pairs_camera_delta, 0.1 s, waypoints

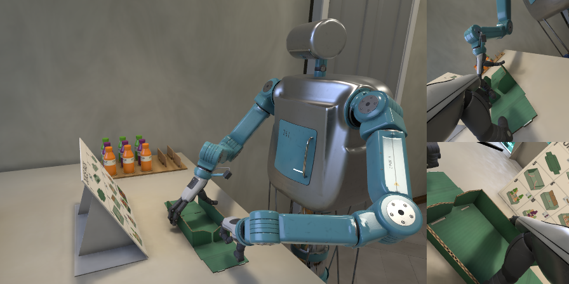R -60 254 1039, 13 93 36, -83 29 -47, 96, tips 15 -37 105, 21 130 107, 4 130 108. L 46 295 842, -17 84 51, 45 53 -72, 28, tips 16 -17 107, 16 -77 108, 6 -44 74. Base. Camera 1408, 2 -96 -27

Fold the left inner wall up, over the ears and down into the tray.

R: position x=+6 y=+15 z=+5 rotation rx=-1.1 ry=+0.0 rz=+3.5 thumb thumb_x=+8 thumb_y=+12 thumb_z=+8 index index_x=+0 index_y=-1 index_z=+1 middle middle_x=+0 middle_y=+0 middle_z=+1 | L: position x=+24 y=+27 z=+8 rotation rx=+0.1 ry=-0.3 rz=+0.1 grip=-1 thumb thumb_x=+0 thumb_y=-1 thumb_z=+0 index index_x=+0 index_y=+0 index_z=+0 middle middle_x=+1 middle_y=+0 middle_z=+0 | base forward=+0 left=+0 turn_left=+0.0
